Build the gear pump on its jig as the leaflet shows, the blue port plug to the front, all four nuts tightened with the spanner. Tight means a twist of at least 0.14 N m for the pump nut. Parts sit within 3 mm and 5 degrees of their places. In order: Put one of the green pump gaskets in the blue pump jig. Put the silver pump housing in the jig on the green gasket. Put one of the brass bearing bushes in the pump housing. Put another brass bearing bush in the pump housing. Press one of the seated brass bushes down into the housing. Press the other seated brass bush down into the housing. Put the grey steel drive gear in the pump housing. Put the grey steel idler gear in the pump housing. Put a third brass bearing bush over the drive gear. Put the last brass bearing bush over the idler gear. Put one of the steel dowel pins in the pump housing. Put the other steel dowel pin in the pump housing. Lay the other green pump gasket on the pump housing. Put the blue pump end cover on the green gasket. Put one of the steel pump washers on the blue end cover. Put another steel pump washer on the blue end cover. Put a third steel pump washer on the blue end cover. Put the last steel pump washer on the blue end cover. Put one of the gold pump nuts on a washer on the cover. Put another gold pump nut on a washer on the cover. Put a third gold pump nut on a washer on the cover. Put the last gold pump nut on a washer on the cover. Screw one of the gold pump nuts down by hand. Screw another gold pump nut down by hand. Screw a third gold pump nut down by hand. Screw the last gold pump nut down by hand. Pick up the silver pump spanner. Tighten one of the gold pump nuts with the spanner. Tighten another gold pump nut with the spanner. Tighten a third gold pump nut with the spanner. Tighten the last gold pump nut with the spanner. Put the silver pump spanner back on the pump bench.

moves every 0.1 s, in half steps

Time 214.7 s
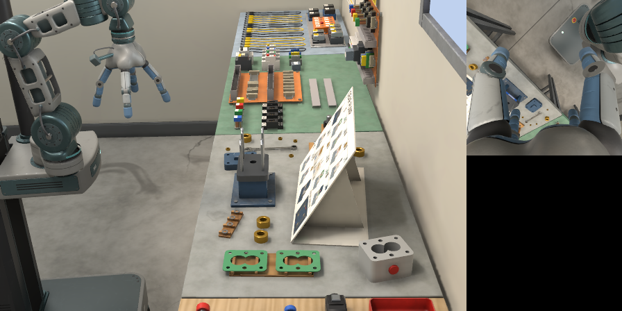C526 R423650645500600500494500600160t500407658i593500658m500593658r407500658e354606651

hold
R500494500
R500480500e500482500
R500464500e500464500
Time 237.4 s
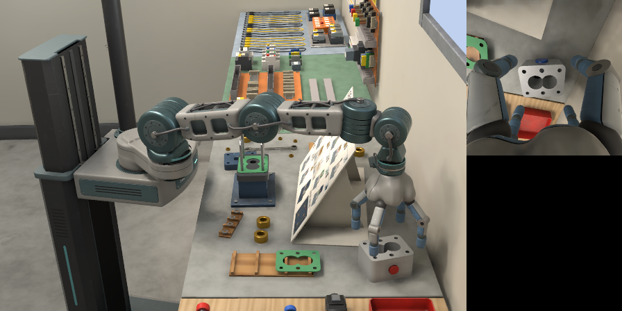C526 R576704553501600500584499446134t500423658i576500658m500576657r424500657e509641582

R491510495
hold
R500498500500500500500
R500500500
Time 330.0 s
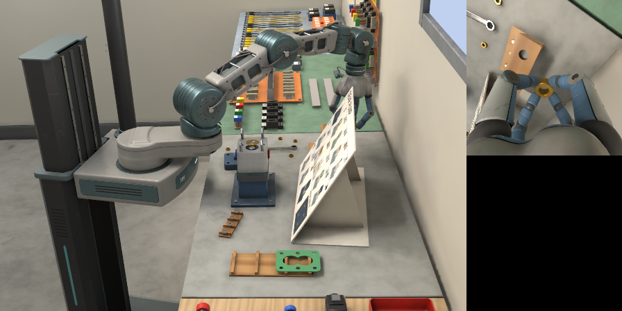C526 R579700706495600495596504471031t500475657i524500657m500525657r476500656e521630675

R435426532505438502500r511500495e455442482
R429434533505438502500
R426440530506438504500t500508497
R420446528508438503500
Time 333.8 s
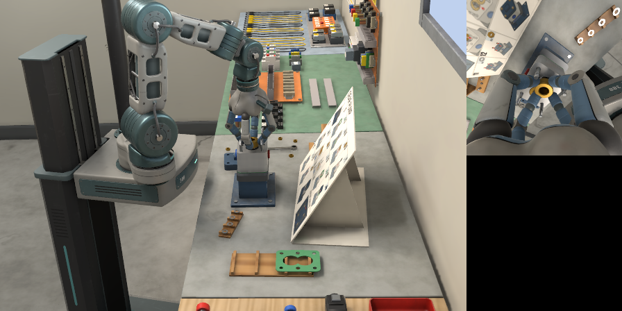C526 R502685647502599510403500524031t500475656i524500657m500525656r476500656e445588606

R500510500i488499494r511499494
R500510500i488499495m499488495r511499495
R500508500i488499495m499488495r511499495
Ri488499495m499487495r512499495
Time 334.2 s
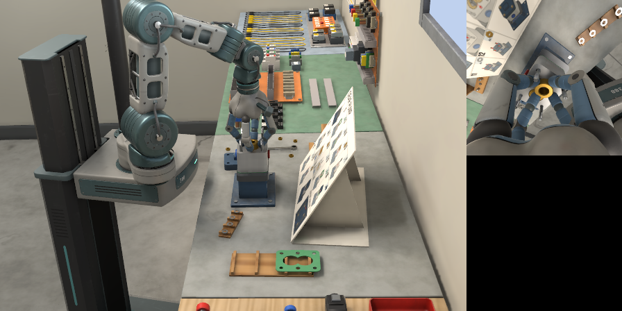C526 R502687647502599510403500524031t500475656i524500656m500525656r476500656e446588606

R500500500i488499495m499487494r512499495
Ri488499495m499487494r512499495
Ri488499495m499487494r512499495
Ri488499495m499487494r512499495
Ri488499495m499487494r512499495
Ri488499495m499487494r512499495
R500494500i488499495m499487494r512499495
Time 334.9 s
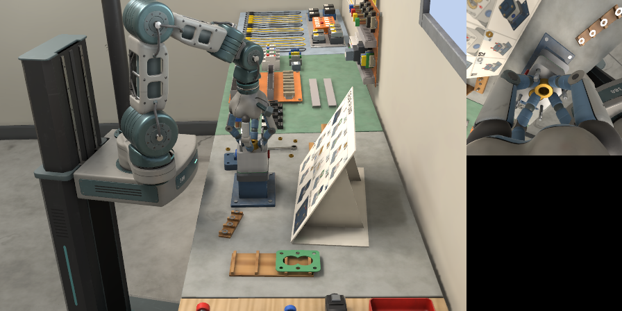C526 R502686647502599510403500524031t500475656i524500656m500525656r476500656e446588606

R500486500i488499495m499487494r512499495
R502484499i488499495m499487495r511499495
R500490500i488499494m499487494r511499495
R500496500i488498494m499487494r511499495
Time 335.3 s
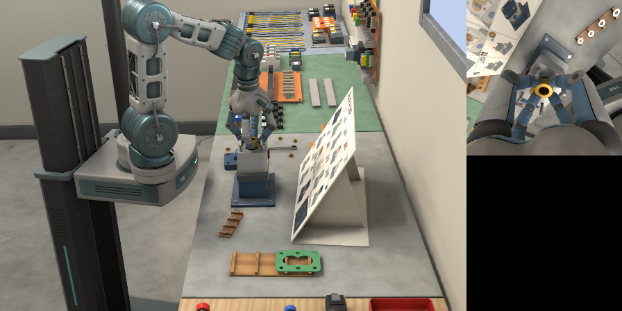C526 R502684647502599510403500524031t500475656i524500656m500525656r476500656e445588606

Ri488498494m499487494r511498495
Ri488498495m499487494r511498495
R500502500i488498495m499487494r511498495
R500506500i488498495m499487494r511498495
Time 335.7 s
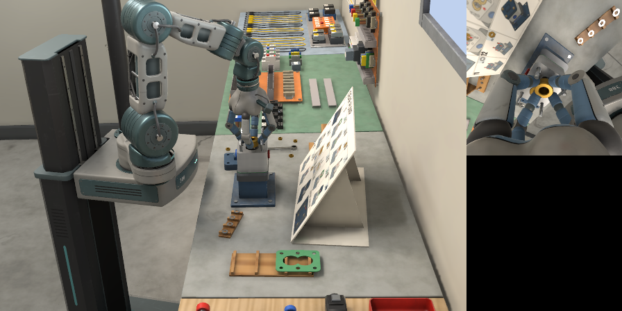C526 R502684646502599510403500524031t500475656i524500656m500525656r476500656e445588606

R500510500i488498495m499487494r511498495
R500512500i488498495m499487494r511498495
R500512500502500499500i488498495m499487494r511498495
R500508500i488498495m499487494r511498495
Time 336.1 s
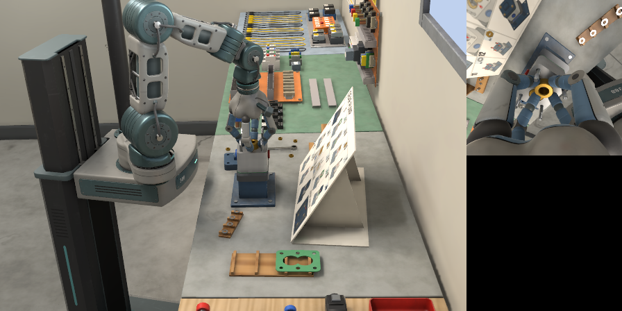C526 R502686647503599511403500524031t500475656i524500656m500525656r476500656e446588606

R500500500500500500500i488498495m499487494r512498495
Ri489498495m499487494r512498495
Ri488498495m499487494r512498495
Ri488498495m499487494r512498495
Ri488498495m499487494r512498495
Ri488498495m499487494r512498495
Rt500507498i489498496m499488495r510498496
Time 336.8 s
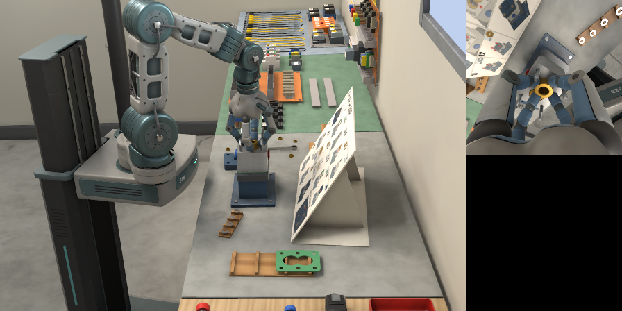C526 R502686647502599511403500524031t500475656i524500656m500525656r476500656e446588606

R502500499t500503499i495499498m499495498r505499498
Rt500499500i501500500m500501500r499500500
Rt500497500i503500500m500503500r497500500
Rt500496500i504500500m500504500r496500500
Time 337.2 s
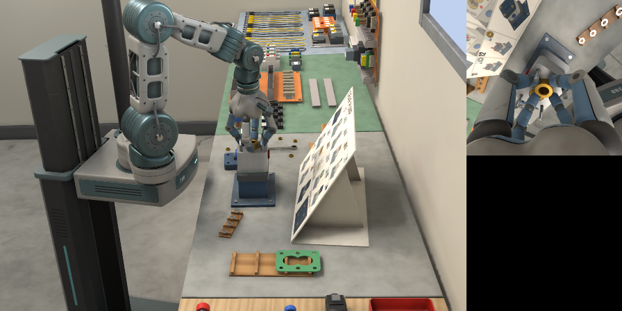C526 R502686647502599511403500524036t500473657i526500656m500527657r473500656e446588606

hold
Rr499500500
hold
Ri502500501
Ri503500501
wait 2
R499482498
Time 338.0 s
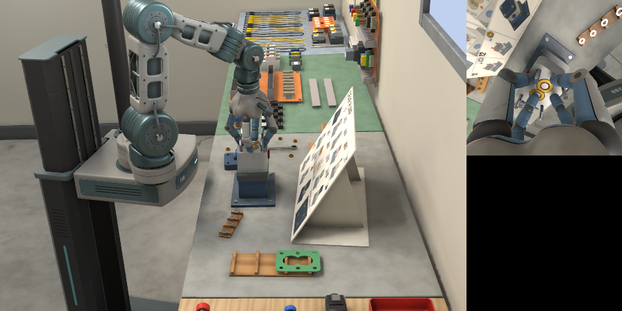C526 R502686647502599511403500524040t500470657i528500656m500530657r472500656e446588606

R498462501
R494452511498500501500t500499500i502500500m500501500r499500500
R488458527496500502500i502500500r498500500
R478474551494500502500t500498501m500502501r497500501
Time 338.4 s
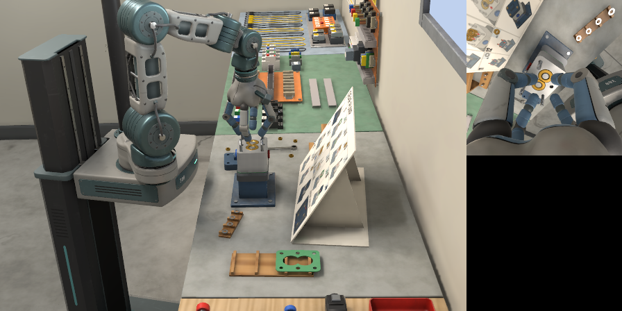C526 R501678649502600509403500524042t500470657i531500657m500530657r471500656e443588605

R468490568491500504500i501500501
R465498576490500502500r498500501
R468500572490500502500
R474498557493500503500
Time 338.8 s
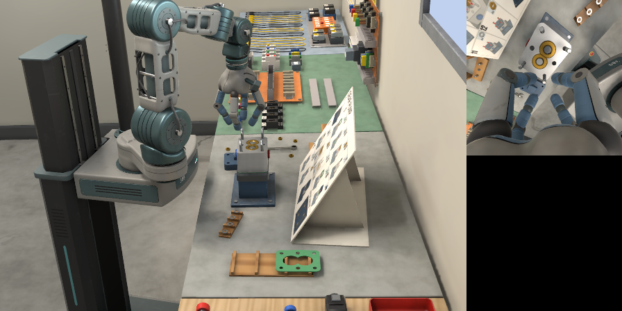C526 R494676664501600502403500524045t500468658i532500658m500532658r469500657e450588609

R482498538494500502500
R491500519
hold
hold
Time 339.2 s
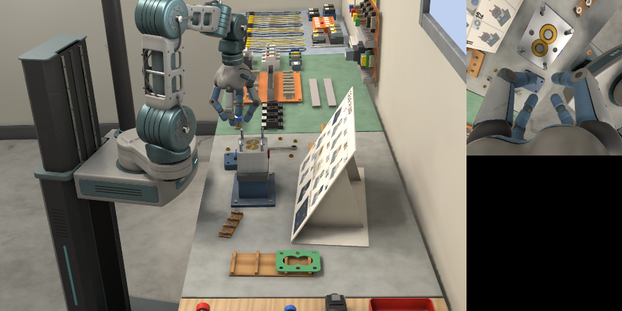C526 R491676669500600500403500524045t500468658i532500658m500532658r469500657e453588613

hold
hold
Rt500499500i501500500m500501500r499500500
Rt500491503i513500503m500509503r485500504
Rt500471505i543500504m500529505r454500504
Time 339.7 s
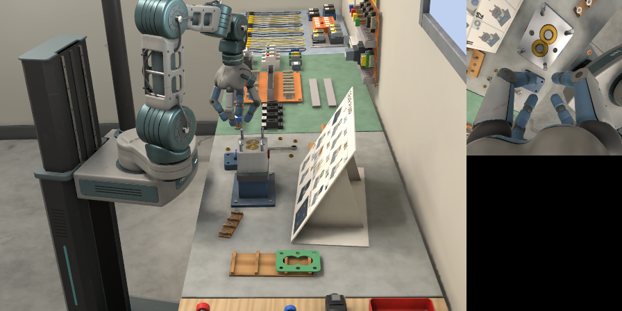C526 R491676669500600500403500524049t500466659i534500658m500534658r465500658e453588612

Rt500452502i573500492m500548503r434500496
Rt500452497i576500479m500551497r433500484
Rt500467494m500537494r448500477
Rm500519495
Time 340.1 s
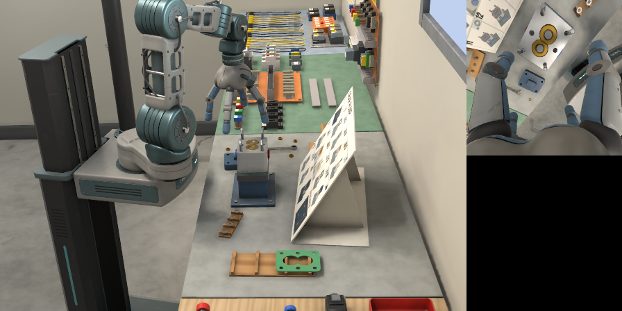C526 R491676669500600500403500524155t500412659i614500647m500586660r392500650e453588612

Ri510500491r485500489
Rr493500494
R500498500t500506500m500494500
R506486504500504500500t500513500m500488500
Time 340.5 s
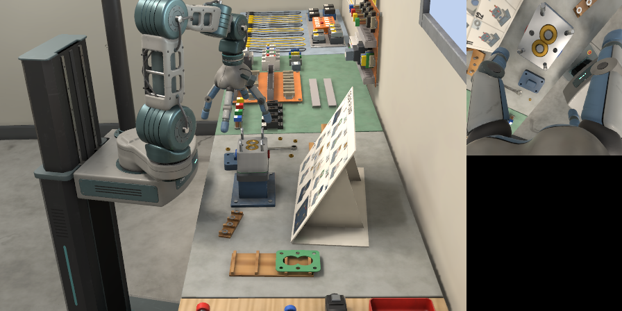C526 R491676669500600500403500524160t500408657i623500639m500592658r377500639e453588612

R515474511500510500500t500512500m500488500
R539476529500520500500t500511500m500489500
R562488548500530500500t500512500m500489500
R577506558500538500500t500512500m500489500
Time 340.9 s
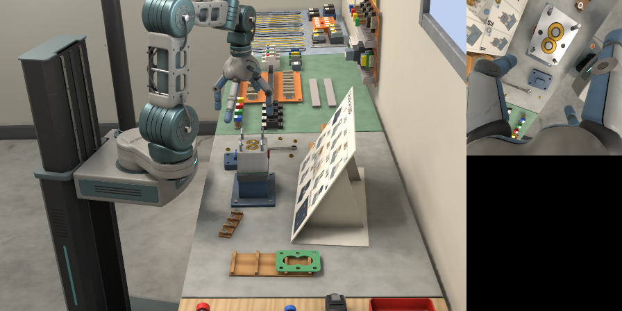C526 R499672675500600500408500538133t500425658i624500638m500577658r376500638e458589618

R583522562500542500500t500512500m500489500
R583532562500546500500t500512500m500489500
R581538561501550497500t500512500m500489500
R580544559501550497500t500512500m500489500
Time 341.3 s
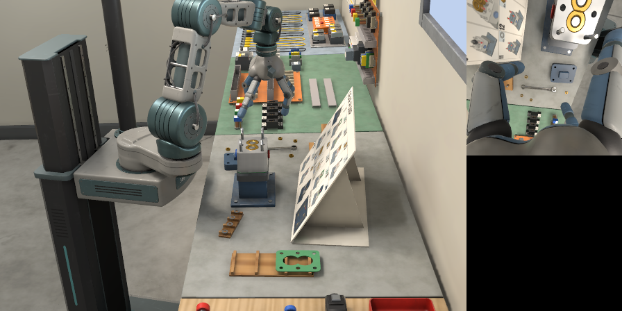C526 R517678688499600500426499567104t500440658i624500638m500564658r376500638e474594634

R577546558501550497500t500512500m500489500e565542566
R576550556501552497500t500512500m500489500e561548561
R574554555501552497500t500512500m500488500
R573556554502550499500t500512500m500488500
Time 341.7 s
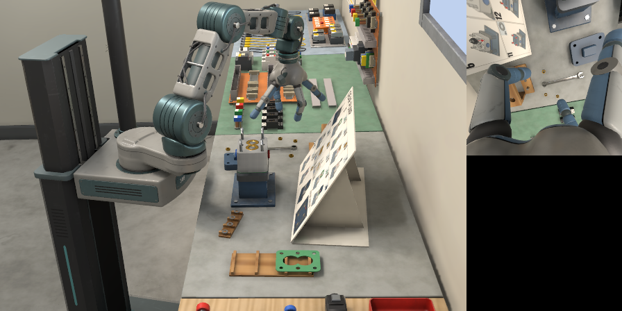C526 R533688700499600500456500590076t500456658i624500638m500551658r376500638e488603648

R571562554502550499500t500513500m500487500
R569568553501548497500t500513500m500487500
R564570549501542497500t500513500m500486500
R551568539501534497500t500506500m500486500
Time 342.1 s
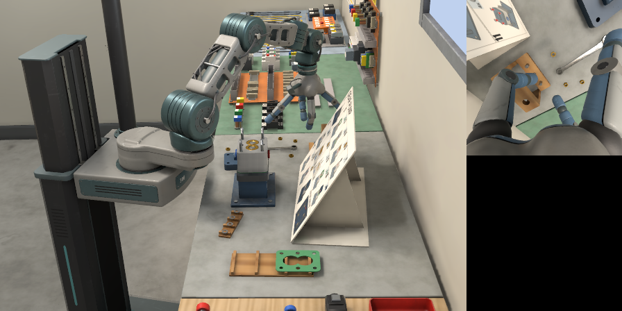C526 R548702711499600500489500599044t500472658i624500638m500535658r376500638e501615662

R538562527501528497500t500506499m500487499
R522548517501520497500t500505499m500494498r501500501
R510534509502512499500t500503500m500496500r500500501
R503518503t500502499m500495498r501500501
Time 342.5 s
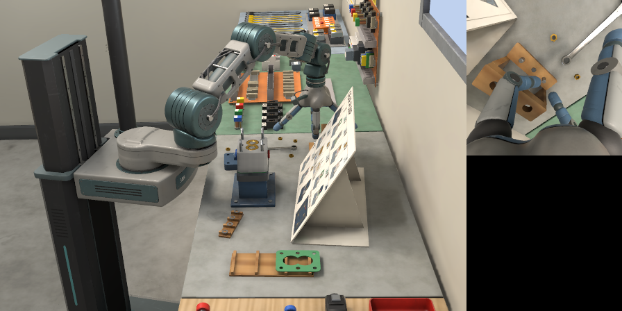C526 R554713716499600500505500600027t500478657i624500638m500524657r376500638e506622668

Rt500499500m500498500r499500500
hold
Rt500499501m500501501
R500502500
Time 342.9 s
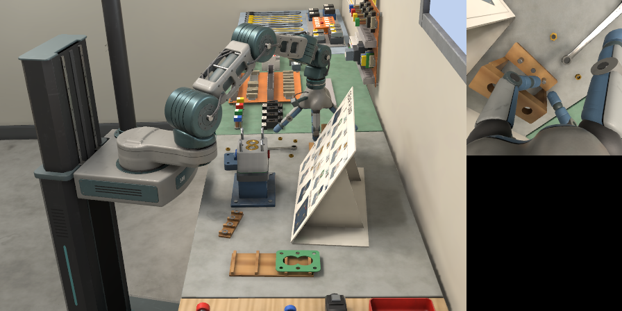C526 R554714716500600500506500600026t500477657i624500638m500523657r376500638e506622668

R499516498
R497530499499500498500
R497532499
R500528500
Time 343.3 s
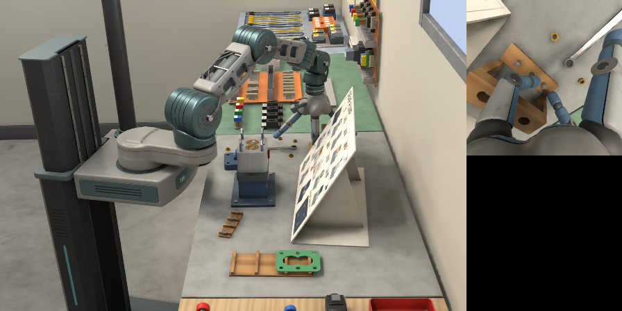C526 R553719716500600500505500600026t500477658i624500638m500523658r376500638e507624669

R502516499
hold
hold
Rt500505500m500495500
R499500498
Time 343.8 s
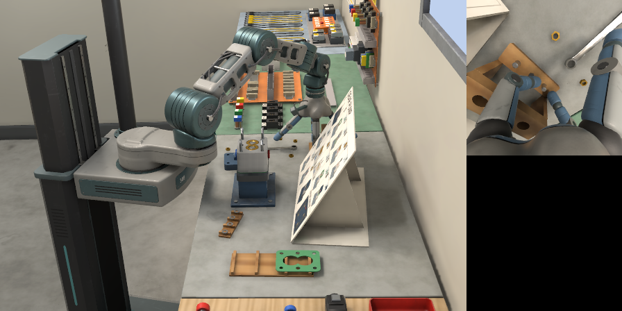C526 R553721716500600500506500600022t500480658i624500638m500521658r376500638e507625669

Rt500506500m500495500
Rt500506500m500495500
Rt500506500m500495500
Rt500506500m500495500
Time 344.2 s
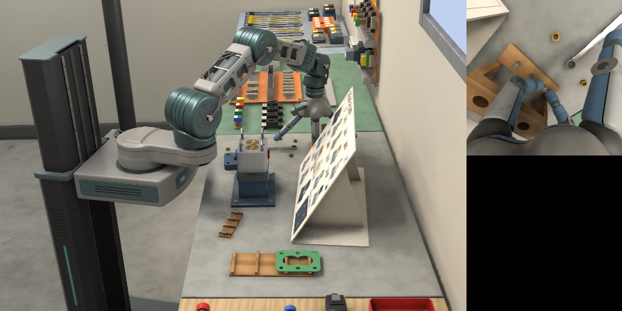C526 R553721716500600500506500600009t500487658i624500638m500515658r376500638e507625669

Rt500506500m500495500
Rt500502499m500497499
Rt500505496i499500501m500491495r502500502
Rt500508494i495500504m500485491r506500505
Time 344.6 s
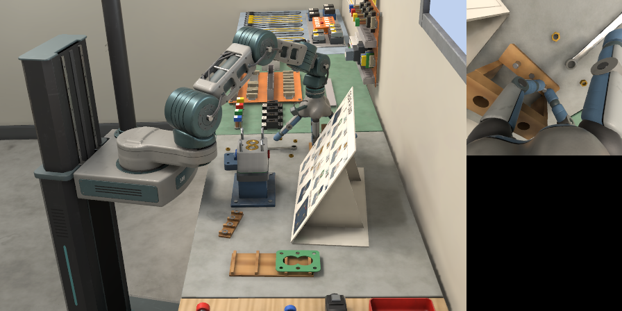C526 R553721715500600500506500600006t500489657i623500639m500513658r376500639e507625669

Rt500510494i493500506m500484491r507500506
Ri493500506r507500506
Ri493500505r507500505
Ri493500505r507500505
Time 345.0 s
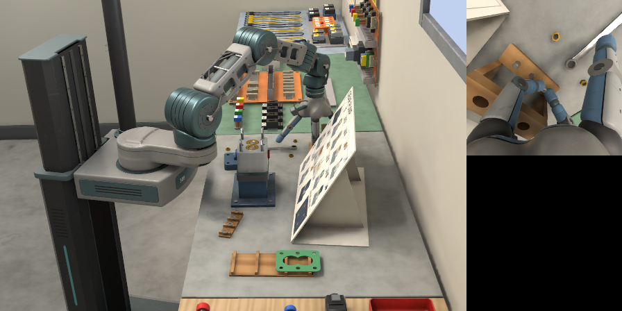C526 R553721716500600500506500600005t500489657i615500646m500513657r385500646e507625669

Ri493500505r507500505
R500496500i493500505r507500505
R500482500i493500505r507500505
R498462501500504500500
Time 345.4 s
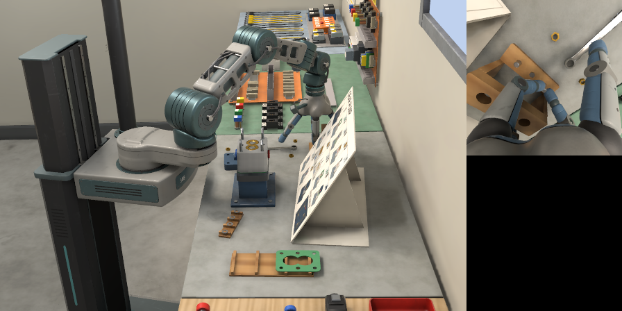C526 R553718716500600500506500600005t500489657i607500652m500513657r393500652e507624669

R496436500500512500500
R488416498500522500500i501500499r500500499e483468486
R478402494500532500500
R467398490500540500500r500500499
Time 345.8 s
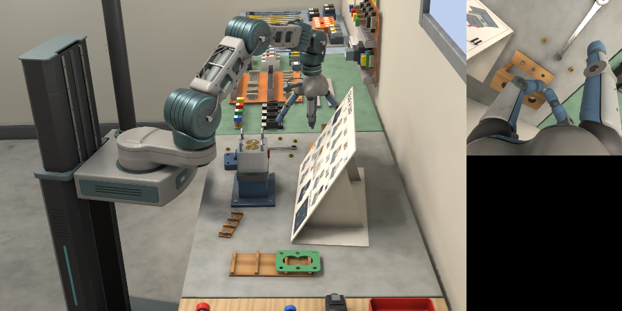C526 R550700715501600500525499597005t500489657i606500652m500513657r395500652e502617665

R458400483499542503500i498500501r505500503
R451406477499544503500i496500502r508500504
R445414467499546503500
R440422456498546501500i496500502r504500502
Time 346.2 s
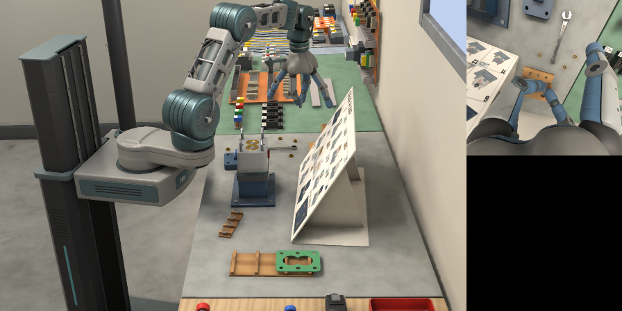C526 R539680709501600500555500583004t500489657i603500653m500513657r402500655e493605657

R441432443500548500500
R443442433501550502500i496500502
R446454421499550503500
R450464415499548503500
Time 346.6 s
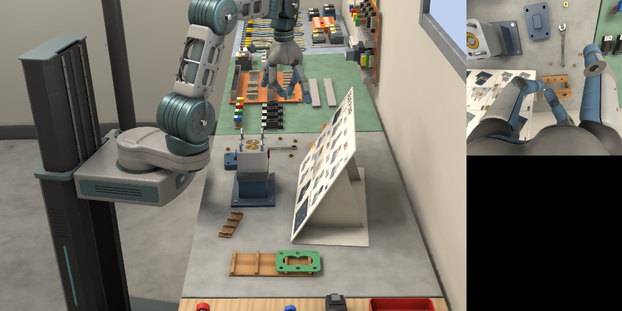C526 R528668694501600500582499558004t500489657i599500655m500513657r402500656e481596642

R454474409499548503500
R458482403499548503500
R462492397498546501500
R464500396498544501500
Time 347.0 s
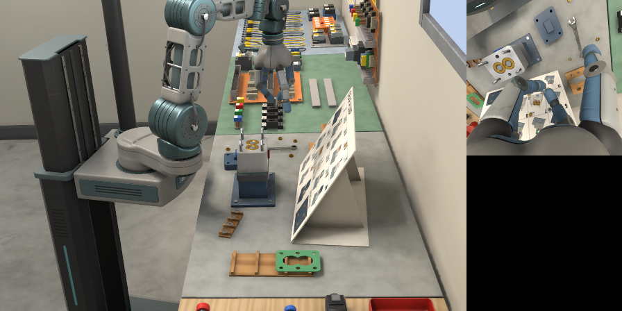C526 R519665673501600500596499526004t500489657i599500655m500513657r402500656e469590625

R462508397499542503500
R461518404501540502500
R463528418500532500500
R469536437498524501500
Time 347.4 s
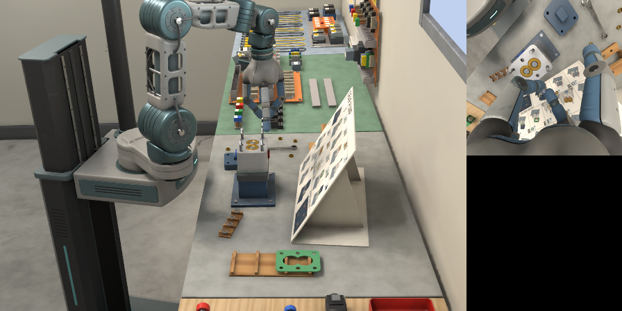C526 R511670654501600500600499500004t500489657i599500655m500513657r402500656e456588612

R483548466498516501500
R494554487
R498548496
R498536501
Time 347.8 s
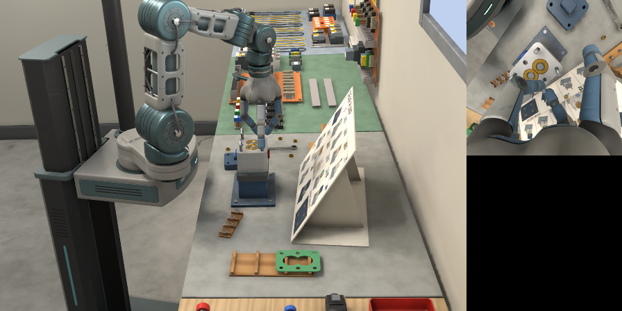C526 R509680651500600499600500495004t500489657i599500655m500513657r402500656e455589611

R498518501
hold
R500500500500502500500
hold
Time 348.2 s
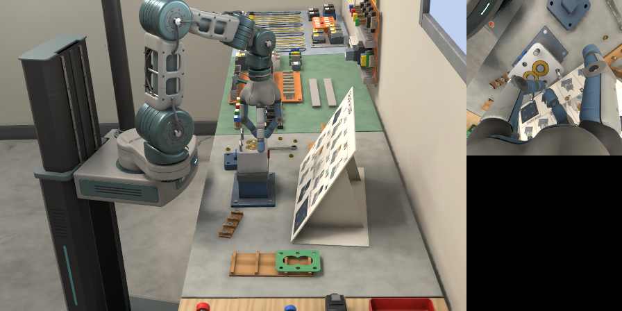C526 R509682651500600499600500494004t500489657i599500655m500513657r402500656e455589612

hold
hold
R500504500
R500508500
R500512500
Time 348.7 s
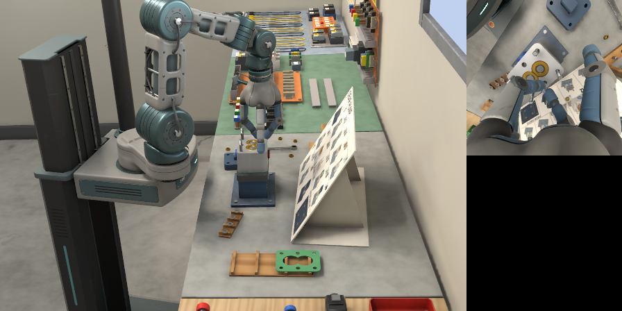C526 R509683651500600499600500494004t500489657i599500655m500513657r402500656e456589612

R500512500
R500510500
R500510500
R500514500
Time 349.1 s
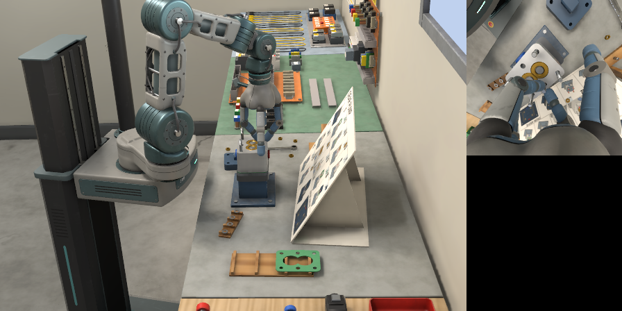C526 R509684651501600499600499494004t500490657i599500655m500512657r402500656e456589613

R500498500
R501496497
Rt500508496i498500500m500484491
hold
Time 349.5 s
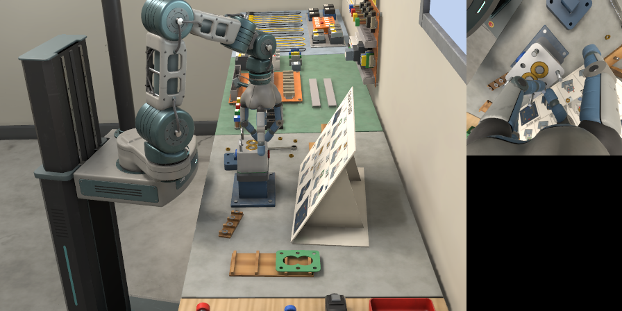C526 R509684651500600499600500494004t500490657i598500656m500513657r402500656e456589613

hold
hold
R500492500
R500486500
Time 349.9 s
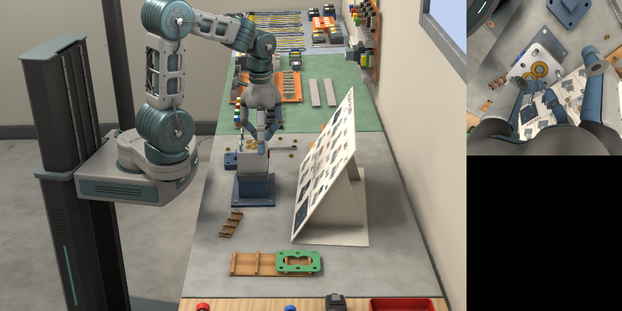C526 R510683651500600499600500494004t500489657i597500656m500512657r402500656e456589612

R500488500
hold
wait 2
R500502500
R500508500
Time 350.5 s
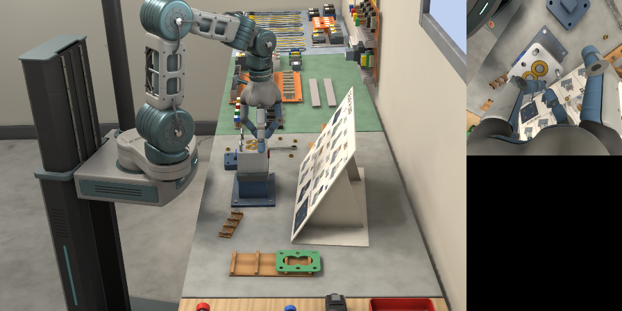C526 R510682651500600499600500494004t500489657i597500656m500512657r402500656e456589612

R500512500501498502500
R500512500
R500510500
R500510500
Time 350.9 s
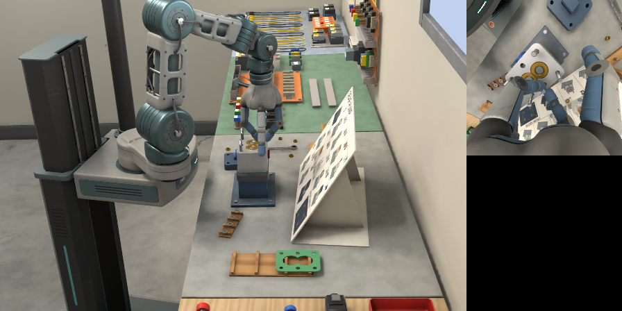C526 R510685651500600500600500495004t500489657i597500656m500512657r402500656e457589613

R500500500
hold
hold
hold
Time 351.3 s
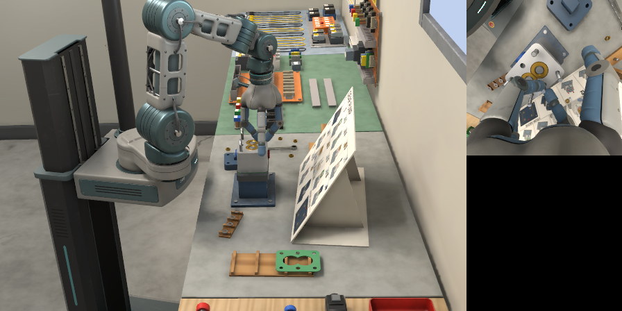C526 R510684651500600500600500495004t500489657i597500656m500512657r402500656e457589613

hold
hold
R500492500
R500484500
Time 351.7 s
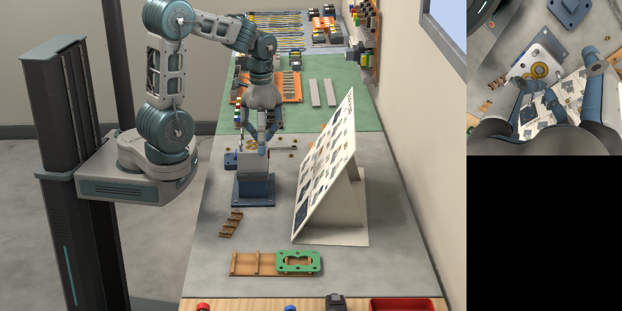C526 R510684651499600500600500495004t500489657i597500656m500512657r402500656e457589613

R500486500
hold
hold
hold
R502502499
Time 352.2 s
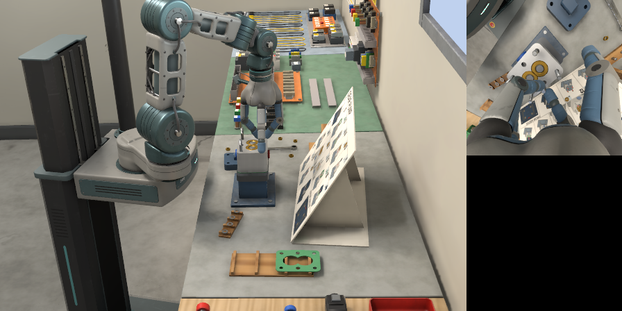C526 R510682651499600500600500495004t500489657i597500656m500512657r402500656e456589612

R502508499
R502512499501500497500
R502512499
R499510498
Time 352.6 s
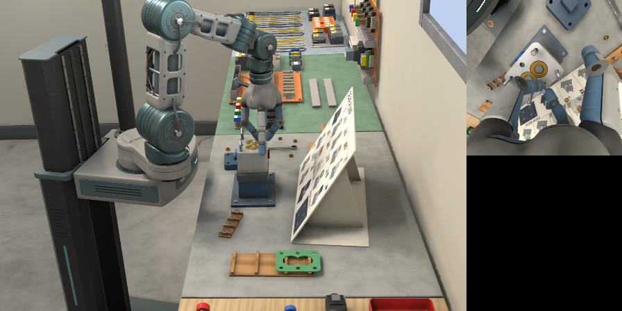C526 R510684651501600500600499495004t500489657i597500656m500512657r402500656e456589613

R500510500
R500500500
hold
hold
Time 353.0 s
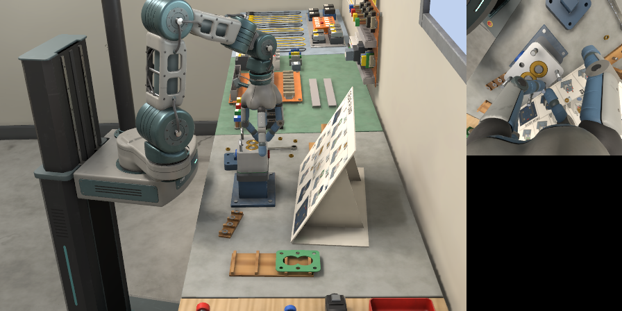C526 R510684651501600500600499495004t500489657i597500656m500512657r402500656e456589613

R500500500
hold
hold
R500492500
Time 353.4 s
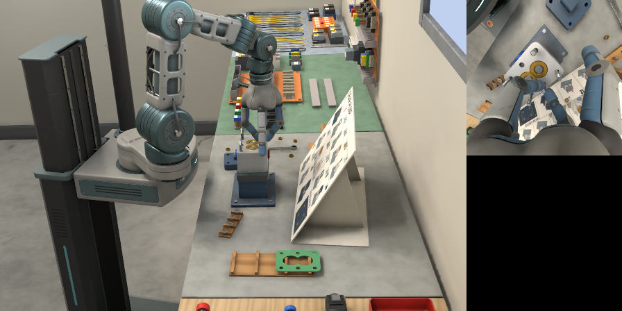C526 R510684651501600500600499495004t500489657i597500656m500512657r402500656e456589613

R500484500
hold
R500496500
hold
hold
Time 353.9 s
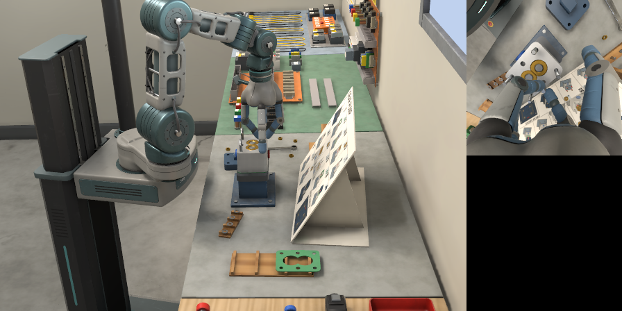C526 R510682651501600500600499495004t500489657i597500656m500512657r402500656e456589612

R499502498
R497506499
R496510500499500503500
R496510502
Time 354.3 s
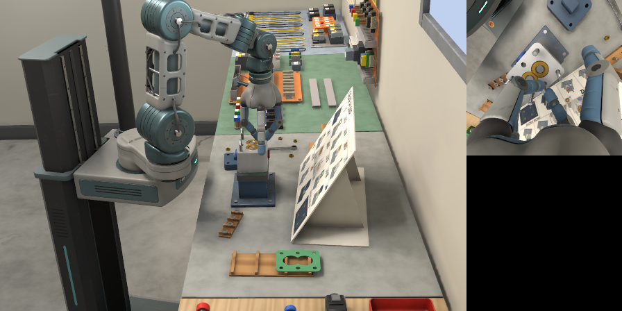C526 R509684651500600500600500495004t500489657i597500656m500512657r402500656e456589612

R498510501
R498510501
R500500500
hold
